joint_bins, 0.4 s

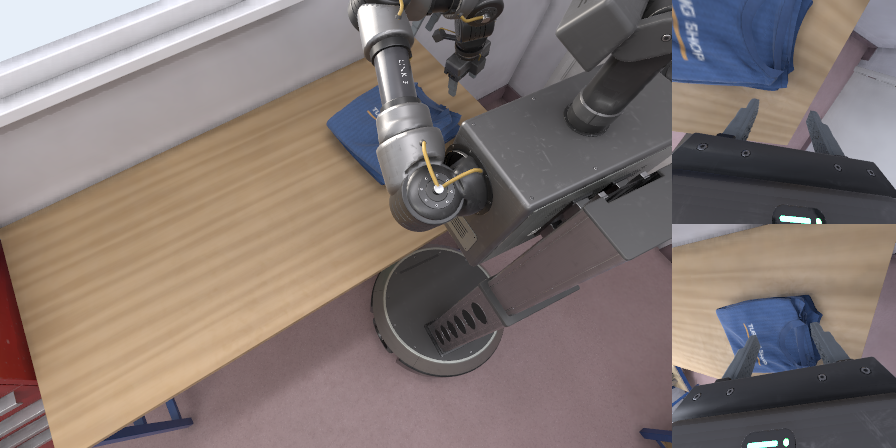R joints 112 17 -123 81 -45 30 -33, 627 -105 246, 5 34 -94, 28 -91 -32, 72. L joints 107 -10 -101 97 -63 9 34, 424 -121 217, 3 -20 -98, 25 -95 20, 67. Torso joints 765. Base. Camera -144 514 1021, 38 -16 -91, -43 -90 -2

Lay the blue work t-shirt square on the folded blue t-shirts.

136 126 135 147 123 113 143 187 135 158 135 173 122 122 137 170 128 128 128 128
